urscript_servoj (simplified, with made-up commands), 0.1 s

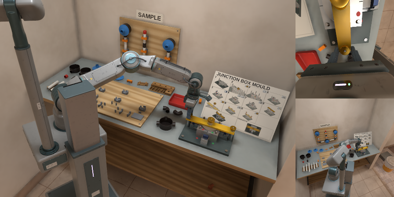R joints 95 66 -55 58 50 76 9, -251 -593 957, 0 1 -100, -50 86 1, 40. Torso joints 559. Base. Camera -1020 278 1868, 65 -48 -58, -57 -82 4
servoj([1.6581, 1.1601, -0.9547, 1.0152, 0.8703, 1.3323, 0.1638])
rq_move(162)
set_torso([0.559])
set_base([0.000, 0.000, 0.0000])

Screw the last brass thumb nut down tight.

servoj([1.6832, 1.1272, -0.8699, 1.0172, 0.7883, 1.2963, -0.2948])
set_base([0.000, 0.000, -0.0001])
